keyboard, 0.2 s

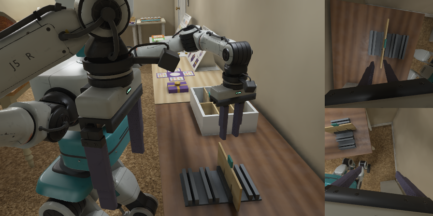R -79 286 333, 0 100 0, -23 0 -97, 128. L 192 436 664, -1 100 0, -94 -1 -33, 34. Base. Camera 592, -2 45 89, 100 5 0

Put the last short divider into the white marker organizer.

L> a6 f2 s46 e10
